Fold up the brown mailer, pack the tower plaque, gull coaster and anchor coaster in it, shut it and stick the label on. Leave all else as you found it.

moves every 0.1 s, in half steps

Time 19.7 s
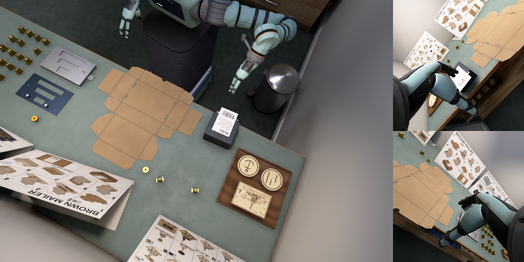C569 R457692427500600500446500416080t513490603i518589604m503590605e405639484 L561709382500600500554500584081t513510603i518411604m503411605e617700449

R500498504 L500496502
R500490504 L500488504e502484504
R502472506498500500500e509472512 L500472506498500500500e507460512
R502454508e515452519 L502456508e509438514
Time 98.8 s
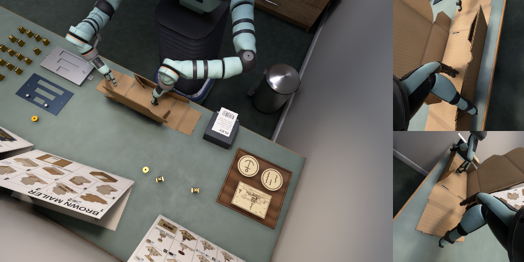C569 R421743402500600500569500428061t513489603i513589604m505536562e413727482 L488746383532593516582464545081t512510604i518413605m504412605e565693396

R433498445
R447500439
R460500432
R474502433 Lt500499500
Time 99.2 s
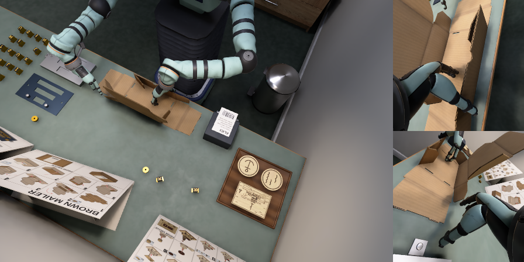C569 R409743389501600501569500428061t513489603i513589604m505536562e414713470 L488746383532593516582464545081t512510604i518413605m504412605e565693396

R504502456
R531500478
R541500488
R542502494 Lt500501500
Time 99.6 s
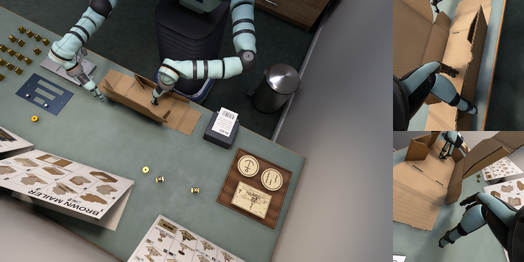C569 R414743383500600500569500428061t513489603i513589604m505536562e417708465 L488746383532593516582464545081t513509603i518412605m504413605e565693396

R531502516 Lm500475494
R520498539
R524496547
R534496540 Lt500499500
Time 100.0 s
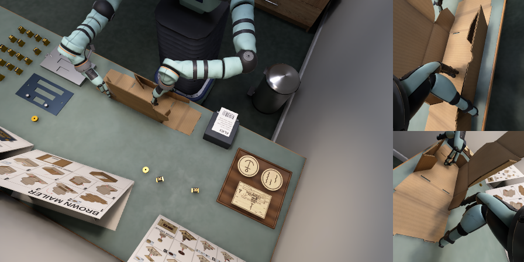C569 R420742390499600499569500428061t513489603i513589604m505536562e416719472 L487746383532593516582464545081t513511603i518412605m504413605e565693396

R544502528 Lm499475493
R549510517
R552512505498498502500
R554512493492498508500
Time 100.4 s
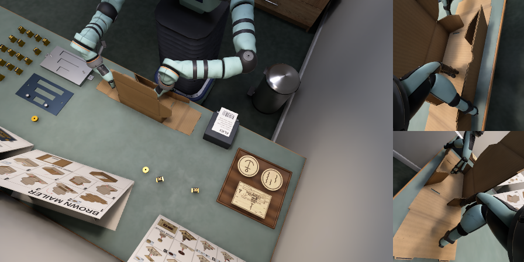C569 R431743394498600498569500428060t513489603i512588604m505536562e418726476 L487746383532593516582465545081t513510603i518412605m503413605e565693396

R551514481489500513500
R544514470487500513500e536516490 Lm500474492
R532516464491498511500i500502499 Lt499499499
R520516465494500508500
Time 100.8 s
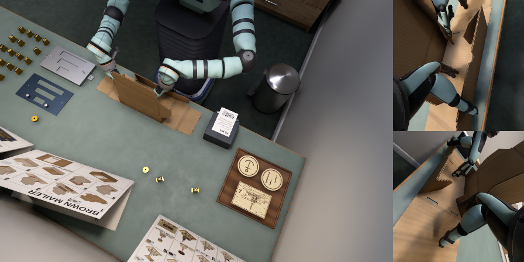C569 R440747389490599490569500428060t513489603i513588604m505536562e425729475 L487746383532593516582465545081t513510603i518412605m503413605e565693396

R509510478496500506500 Lt499498499
Ri500501499 Lt499497500
R498500498i500499500 L502522502t500496501
R494500502502500498500i500498500 Lt500496502
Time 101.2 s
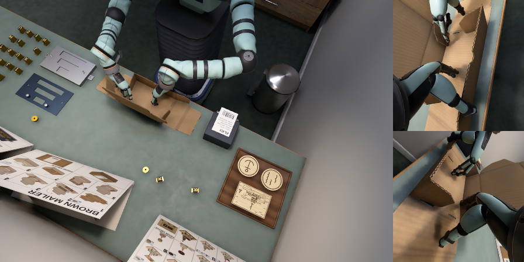C569 R442748386487598488569500428060t513489603i513588603m505536562e427729474 L488746383532593516582465545081t513507602i518412605m504412605e565693396

R483496521506500494500i500496501
R468492540509500489500i500495502 Lt500498501
R454494540513500485500i500495502
R448498533517500483500i500499501 Lt500498500
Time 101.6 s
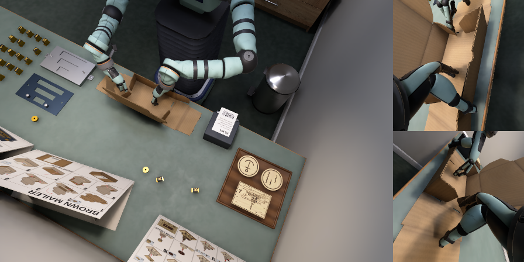C569 R436746393494600494569500428058t513489603i513583605m505536562e422729477 L488746383532593516582464545081t513507603i518412605m504411604e565693396

R465498518511500489500i500504499
Ri500506499
hold
Lm500476493
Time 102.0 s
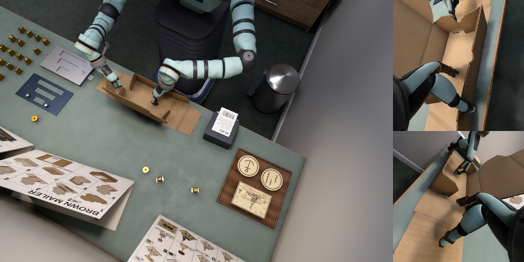C569 R432746396499600499569500428060t513489603i513588604m505536562e419728478 L488746383532593516582464545081t513506603i518412605m504412604e566693396

hold
Lm500476494
R498502498
R498506496
Lm500476494
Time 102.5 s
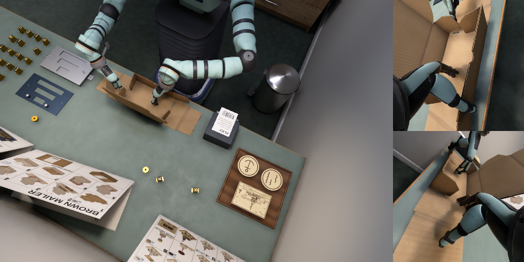C569 R432747395499600499569500428060t513489603i513588604m505536562e419728478 L488746383532593516582465545081t513506603i518412605m504412605e565693396

hold
hold
Lm500476494
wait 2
R475492521502496498500 Lm499477494
R454484540504494496500
R466488530502496498500
